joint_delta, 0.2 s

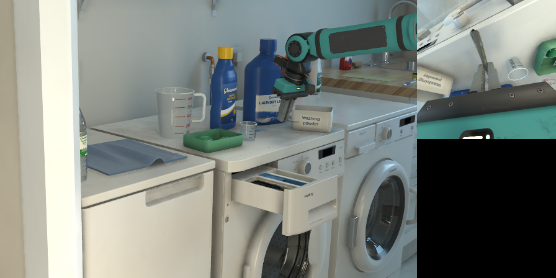R joints 50 14 87 -2 61 6, 577 -626 928, 17 -26 -95, 82 57 -1, 8. Camera 950 1215 1294, -8 -97 -23, -100 7 3

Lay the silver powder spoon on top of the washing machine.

R510519522488375515492
